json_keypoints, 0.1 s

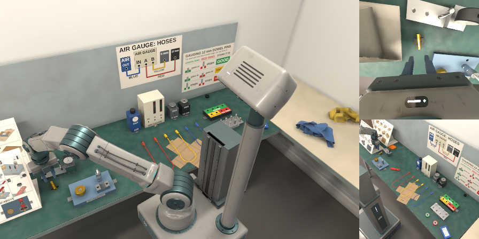R 412 -521 908, 0 0 -100, -100 -5 0, 28. Base. Camera 417 445 1908, -48 -61 -63, -80 60 3
{"arm": {"points": [411.9, -521.5, 1027.9, 435.9, -519.9, 907.9, 387.5, -522.5, 908.0]}, "base": [0.0, 0.0, 0.000]}

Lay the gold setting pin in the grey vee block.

{"arm": {"points": [411.3, -520.6, 992.8, 435.1, -518.9, 872.7, 386.8, -521.5, 872.8]}, "base": [0.1, 0.0, 0.000]}
